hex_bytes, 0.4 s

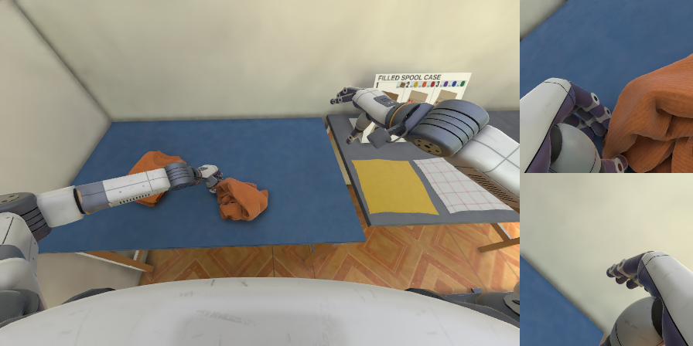R 226 317 404, -17 87 47, -30 -50 81, 96, tips 15 -12 123, 21 106 124, 4 106 125, -13 107 122, -28 104 102. L -177 643 397, 16 99 -5, -26 -1 -97, 30, tips 15 -22 125, 21 -65 125, 4 -67 125, -12 -68 122, -28 -90 109. Base. Head 0 54. Camera 670, 0 81 58, 100 0 0

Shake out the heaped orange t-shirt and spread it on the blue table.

800800800800800800000800800800800800800800800800800800800800800800800800800800800800D598027AE80180084C80180084F80180084F800800800800800800800800800
